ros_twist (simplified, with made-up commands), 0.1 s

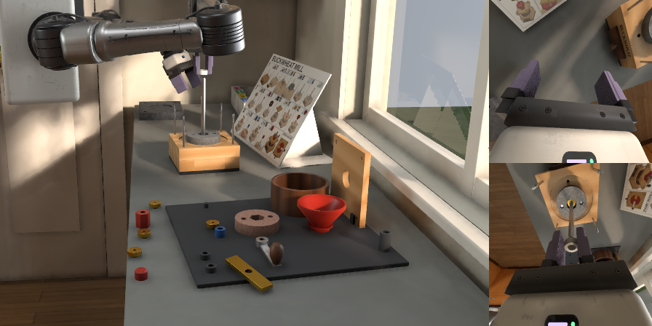R 431 -76 273, -1 1 -100, 100 -7 -1, 22. L 464 181 180, 37 -33 -87, -67 -75 0, 94. Base. Camera -89 -1795 563, 34 89 -30, 94 -35 2

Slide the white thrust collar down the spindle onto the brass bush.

right_twist: {linear: {x: -0.003, y: -0.005, z: -0.011}, angular: {x: 0.13, y: 0.07, z: 0.00}}
right_gripper: {position: 0.000}
left_twist: {linear: {x: 0.000, y: 0.000, z: 0.000}, angular: {x: 0.00, y: 0.00, z: 0.00}}
left_gripper: {position: 0.094}
cmd_vel: {linear: {x: 0.000, y: 0.000}, angular: {z: 0.00}}
